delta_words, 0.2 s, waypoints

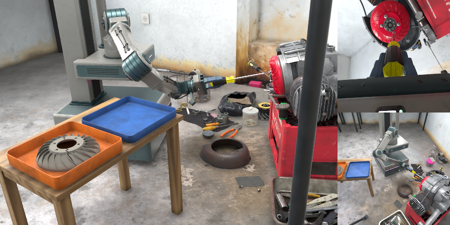R 210 579 1590, 98 -19 -12, 22 82 53, 31. Base. Camera 952, -2 42 91, 100 6 0

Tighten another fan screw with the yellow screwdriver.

R right 1 down 1 near 1 tipnear 30 cw 5 tipleft 4 close 10 B500500500
